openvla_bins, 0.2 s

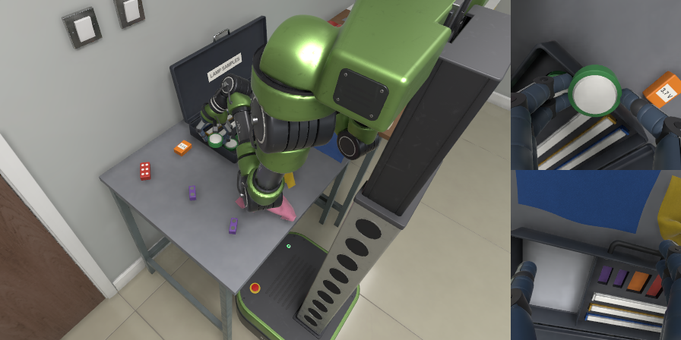R 182 -308 1315, -5 64 77, -31 72 -62, 126, tips 0 -75 146, 12 74 147, -12 74 147. L -144 -114 1205, -6 63 77, -100 -1 -7, 48, tips 0 33 145, 12 -32 146, -12 -32 147. Base. Camera 1761, 5 -63 -77

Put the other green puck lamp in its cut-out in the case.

128 128 128 128 128 128 255 128 128 128 128 128 128 128 128 128 150 113 142 128 129 131 66 128 128 128 128 128 128 128 128 128 128 128 128
